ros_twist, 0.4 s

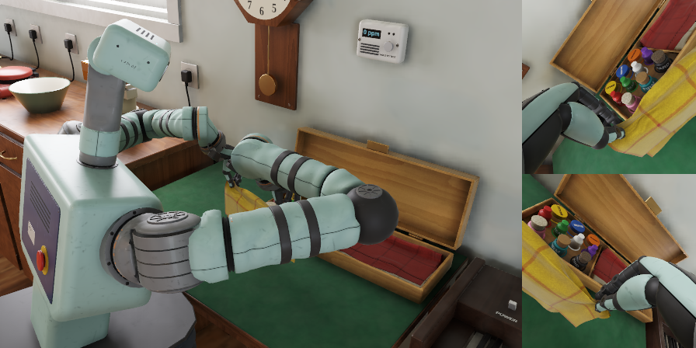R 465 -42 159, 0 1 -100, 100 4 0, 0, tips 11 32 106, 19 41 105, 3 42 107. L 456 155 158, 0 0 -100, -100 -4 0, 0, tips 14 -29 104, 18 -40 105, 3 -38 105. Base. Camera -118 -790 733, 51 74 -45, 82 -57 0

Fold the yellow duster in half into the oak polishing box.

right_twist: {linear: {x: 0.034, y: -0.132, z: 0.000}, angular: {x: -0.01, y: 0.01, z: 0.12}}
right_gripper: {position: 0.000}
right_thumb: {thumb_x: 0.000, thumb_y: 0.000, thumb_z: 0.000}
right_index: {index_x: 0.000, index_y: 0.000, index_z: 0.000}
right_middle: {middle_x: 0.000, middle_y: 0.000, middle_z: 0.000}
left_twist: {linear: {x: 0.010, y: -0.131, z: 0.000}, angular: {x: 0.01, y: 0.01, z: 0.12}}
left_gripper: {position: 0.000}
left_thumb: {thumb_x: 0.000, thumb_y: 0.000, thumb_z: 0.000}
left_index: {index_x: 0.000, index_y: 0.000, index_z: 0.000}
left_middle: {middle_x: 0.000, middle_y: 0.000, middle_z: 0.000}
cmd_vel: {linear: {x: 0.000, y: 0.000}, angular: {z: 0.000}}
